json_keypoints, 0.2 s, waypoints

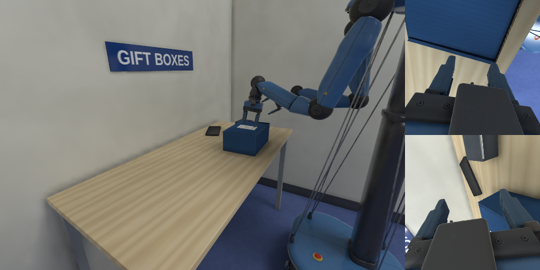R 525 -262 221, 85 -6 -53, -53 4 -85, 90. L 512 130 194, 16 2 -99, -99 -6 -16, 58. Base. Camera 156 1139 471, 53 -79 -31, -83 -55 -4
{"right": {"points": [423.4, -254.4, 284.4, 554.0, -264.1, 267.7, 496.1, -259.5, 174.3]}, "left": {"points": [492.8, 127.8, 312.3, 473.3, 127.5, 187.6, 550.0, 131.8, 199.9]}, "base": [0.0, 0.0, 0.000]}

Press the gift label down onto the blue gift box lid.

{"right": {"points": [422.6, -253.9, 284.5, 553.2, -263.6, 267.8, 495.3, -259.0, 174.5]}, "left": {"points": [462.9, 204.9, 308.2, 445.6, 204.9, 180.4, 536.9, 215.8, 203.1]}, "base": [0.0, 0.4, -0.001]}
